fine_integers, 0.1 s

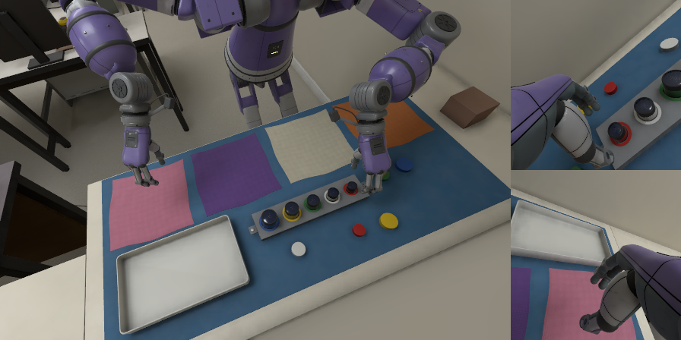R 328 -486 138, 0 1 -100, 84 -54 0, 50, tips 15 14 125, 24 79 126, 6 79 126, -10 40 66. L 547 32 78, 0 0 -100, -99 16 0, 63, tips 15 -8 125, 24 -86 125, 7 -86 125, -10 -40 66. Base. Camera 773 -317 674, -52 13 -84, 37 93 -9
32847,-48577,13829,-27527,-15074,-108,4996,1472,1416,12452,2356,7918,12581,617,7907,12558,-983,4021,6596,54720,3171,7782,-20368,23849,20,6302,1476,-771,12469,2394,-8585,12535,673,-8560,12529,-991,-4015,6574,0,0,0

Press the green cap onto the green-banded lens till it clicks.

32870,-48541,13839,-27531,-15074,-102,5025,1478,1423,12453,2354,7923,12579,614,7910,12554,-990,4064,6572,54500,6163,8482,-20432,23814,28,6330,1479,-755,12468,2400,-8604,12535,668,-8520,12530,-996,-4063,6510,-24,20,1
